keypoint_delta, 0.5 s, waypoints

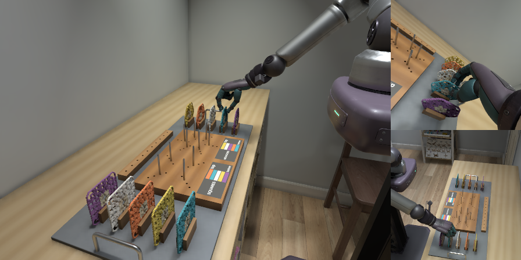R 120 316 868, -23 97 8, -91 -24 32, 14, tips 15 33 125, 24 62 125, 6 61 125, -10 40 66, -22 39 60. Base. Camera 421, 0 43 90, 100 0 0

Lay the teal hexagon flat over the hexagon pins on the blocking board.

R500502500500500500500500500t500500500i500499500m500500500r500500500l500500500 B499500500
